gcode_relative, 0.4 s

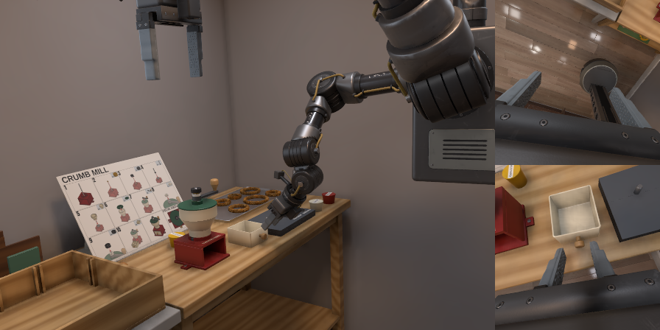R 591 -185 76, 66 -14 -74, -21 -98 0, 40. L 462 429 546, 0 0 -100, 0 -100 0, 110. Base. Camera 19 1062 539, 45 -87 -20, -89 -44 -6

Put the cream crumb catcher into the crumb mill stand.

T1 G91 G1 X3.2 Y-0.6 Z-5.9
